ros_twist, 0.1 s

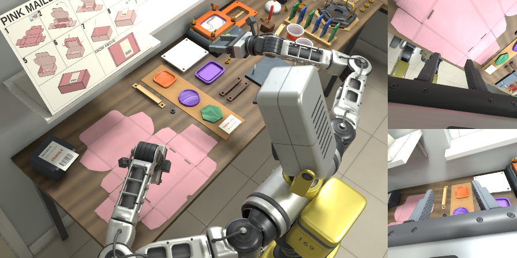R 577 -319 316, 90 20 -39, 18 -98 -10, 72. L 402 145 183, 9 -34 -94, 50 -80 34, 50. Base. Camera -56 622 1303, 35 -48 -80, -74 -67 8

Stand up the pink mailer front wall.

right_twist: {linear: {x: -0.108, y: 0.192, z: -0.174}, angular: {x: 0.80, y: 1.17, z: -0.26}}
right_gripper: {position: 0.072}
left_twist: {linear: {x: -0.002, y: -0.009, z: 0.000}, angular: {x: 0.00, y: 0.00, z: 0.00}}
left_gripper: {position: 0.050}
cmd_vel: {linear: {x: 0.000, y: 0.000}, angular: {z: 0.00}}
